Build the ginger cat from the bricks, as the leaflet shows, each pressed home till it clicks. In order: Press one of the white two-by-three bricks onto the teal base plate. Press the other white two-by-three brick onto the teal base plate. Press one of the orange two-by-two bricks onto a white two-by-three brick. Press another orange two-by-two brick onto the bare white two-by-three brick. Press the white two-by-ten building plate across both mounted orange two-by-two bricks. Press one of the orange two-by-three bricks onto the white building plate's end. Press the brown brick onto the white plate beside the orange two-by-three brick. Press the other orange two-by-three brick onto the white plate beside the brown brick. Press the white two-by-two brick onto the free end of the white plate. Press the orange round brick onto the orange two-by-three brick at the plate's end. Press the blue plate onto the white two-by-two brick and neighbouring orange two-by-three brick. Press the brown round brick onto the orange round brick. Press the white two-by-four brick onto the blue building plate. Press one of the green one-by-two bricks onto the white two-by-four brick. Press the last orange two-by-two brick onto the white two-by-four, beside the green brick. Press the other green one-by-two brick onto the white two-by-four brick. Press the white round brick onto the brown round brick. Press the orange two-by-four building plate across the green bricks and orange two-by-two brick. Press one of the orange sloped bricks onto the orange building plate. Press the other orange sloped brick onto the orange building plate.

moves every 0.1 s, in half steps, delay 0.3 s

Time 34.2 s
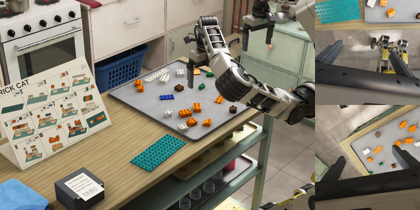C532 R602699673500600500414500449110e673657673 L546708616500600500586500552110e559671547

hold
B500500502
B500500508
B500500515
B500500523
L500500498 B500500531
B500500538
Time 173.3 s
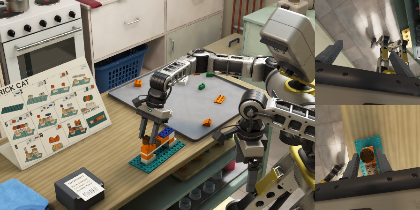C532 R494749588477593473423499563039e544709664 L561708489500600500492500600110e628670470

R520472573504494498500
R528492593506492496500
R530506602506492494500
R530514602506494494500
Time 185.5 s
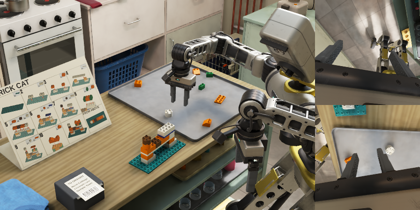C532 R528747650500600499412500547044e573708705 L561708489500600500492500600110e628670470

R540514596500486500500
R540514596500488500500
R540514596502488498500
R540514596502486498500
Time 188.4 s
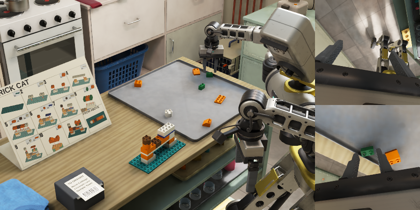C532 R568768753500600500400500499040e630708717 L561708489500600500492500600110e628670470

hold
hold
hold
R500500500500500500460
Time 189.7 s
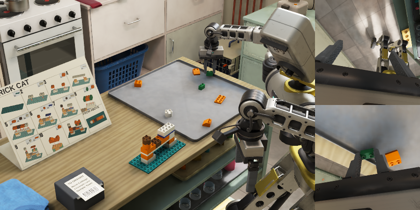C532 R568767753500600500400500499030e630708716 L561708489500600500492500600110e628670470

R458478404500514500500e492504502
R458484400498514500500
R456484398498512500500
R458484398498514500500
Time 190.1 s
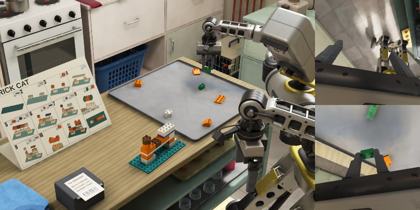C532 R562758738500600501400500506030e630708717 L561708489500600500492500600110e628670470

R458484398498514500500
R458486400500514500500
R458486400500514500500
R458484400498514500500
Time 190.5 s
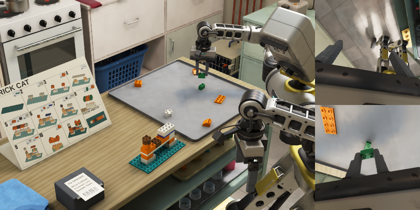C532 R553754716500600500401500516030e623708718 L561708489500600500492500600110e628670470

R458484400498514500500
R456484400500514500500
R456484400500514500500
R458484400498514500500
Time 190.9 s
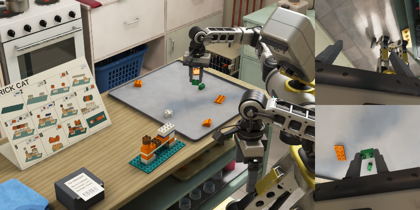C532 R544751693501600500403500526030e608708718 L561708489500600500492500600110e628670470

R458484400498514500500e408496471 Le500502500
R458484398500514500500
R456484400500516502500
R458486400500514502500
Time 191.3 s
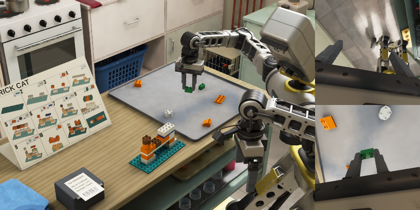C532 R535747671501600500407501536030e588709713 L561708489500600500492500600110e628670470

R458484400500514500500
R456484400498514500500
R456486400498514500500e428482430
R458488400500514502500e435464424
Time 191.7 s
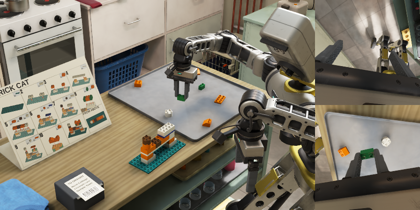C532 R526744649501600501411500546030e568707701 L561708489500600500492500600110e628670470

R458490398500514502500e441464417
R458494400500514500500
R463502410498512500500
R469508426498510502500
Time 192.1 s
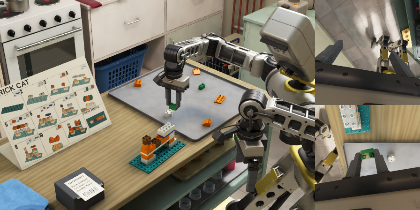C532 R517741626501600501417500555030e553701683 L561708489500600500492500600110e628670470

R477514447500506502500
R486522467500504500500
R493520484
R498510496
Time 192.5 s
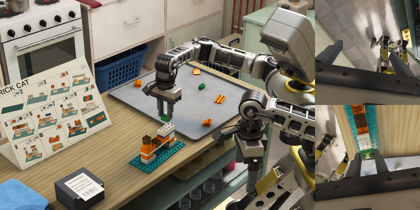C532 R510741608501600500422500562030e546701668 L561708489500600500492500600110e628670470

hold
R500500500
hold
R498504500
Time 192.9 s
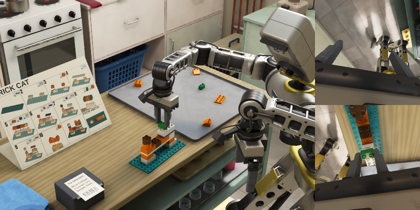C532 R509745605501600500423501563030e545702666 L561708489500600500492500600110e628670470

R498510502
R498512502
hold
hold
hold
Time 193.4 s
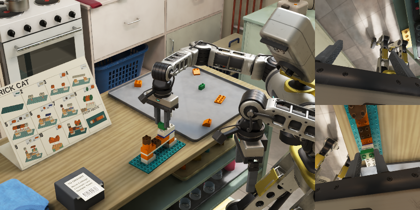C532 R508746605501600500422501563030e545703666 L561708489500600500492500600110e628670470

R500502502
R500504502
R500506500
R500508500
R500510500
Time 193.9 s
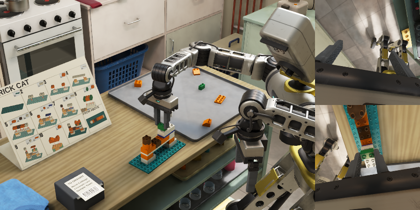C532 R508747605501600500423501563030e545703666 L561708489500600500492500600110e628670470

R500516500
R500518500
R500520502
R500526502
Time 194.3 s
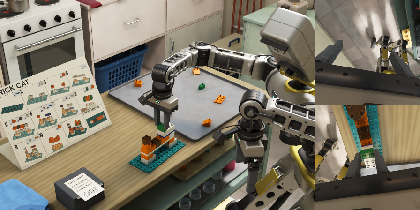C532 R508748605500600500422500563030e545703666 L561708489500600500492500600110e628670470

R500532502
R500536502
R500542504
hold
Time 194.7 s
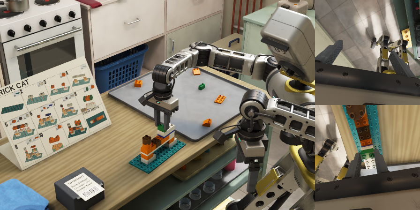C532 R508748605500600500423500563030e545704667 L561708488500600500492500600110e628670470

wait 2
R500522502
R500504500502500498510
R500500500
R502494500
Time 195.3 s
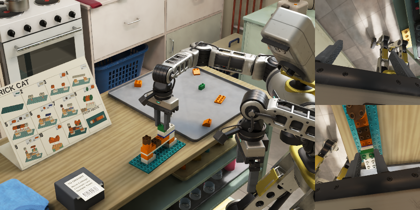C532 R508748605499600499423500563030e545704667 L561708488500600500492500600110e628670470

R502478500
R498466506500502500500
R493460524498506502500
R489462549494512504500
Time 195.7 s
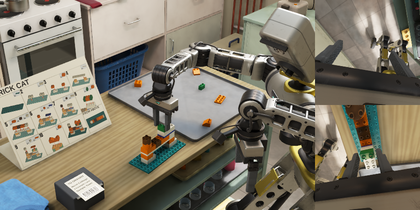C532 R508747605500600500423500563040e545703667 L561708489500600500492500600110e628670470

R486478575492518506500
R483496591492522506500
R480508599492522508500
R478516600493522510500
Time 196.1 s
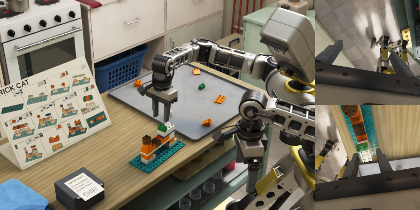C532 R507739613498600497427500568040e548700675 L561708489500600500492500600110e628670470

R480520599495524510500
R480520597494524508500
R480520597495522510500
R480520599495522510500
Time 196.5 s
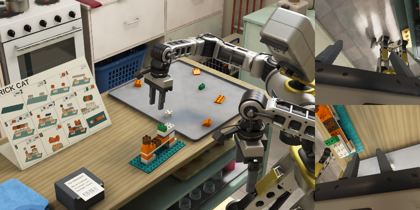C532 R502741634490599492440500580040e558704690 L561708489500600500492500600110e628670470

R480522599495524510500
R478522600495524510500
R480520599497522512500
R480520599497524512500e538502524
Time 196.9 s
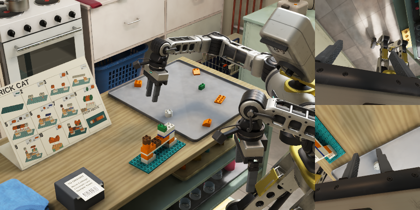C532 R497746656481598490455500589040e568708701 L561708489500600500492500600110e628670470

R480520601497524512500
R478518602497522512500
R480520601499522512500
R480520601499524512500
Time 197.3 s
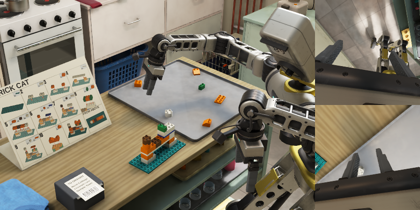C532 R492750678471595491472500596040e576709707 L561708489500600500492500600110e628670470

R480520599499524512500
R480520601501524512500
R480520601501524512500
R480520599501522512500
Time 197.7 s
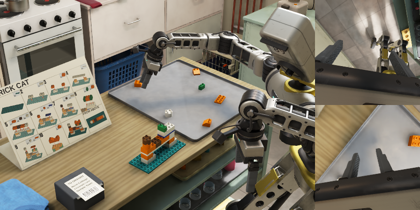C532 R487755700462592495489501599040e580711709 L561708489500600500492500600110e628670470

R481522587501520510500
R486524571502516508500
R489528547502510506500
R494528526502506504500
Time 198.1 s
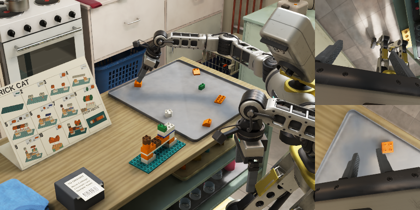C532 R482759722454589502506501600040e578713708 L561708489500600500492500600110e628670470

R497518510500504502500
hold
R500500500
hold
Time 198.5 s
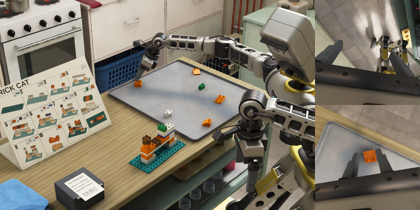C532 R480765732451587507513500599040e576715707 L561708489500600500492500600110e628670470

R502502500
R504508500
R506514500
R504520498
R502526498
